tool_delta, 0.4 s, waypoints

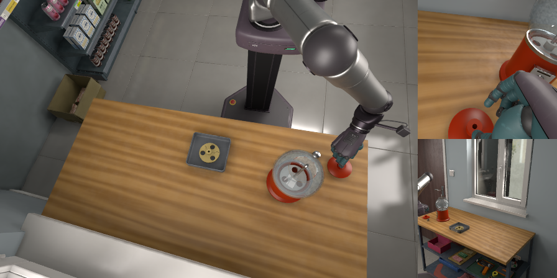R 393 850 206, 21 94 -26, -76 0 -64, 23, tips 15 20 124, 15 73 126, 6 43 74, -10 40 66, -21 39 60. Base. Camera 939, -13 93 35, 99 14 0

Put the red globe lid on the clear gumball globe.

R485500553501500500499t500500500i500500500m500500500r500500501l500500500
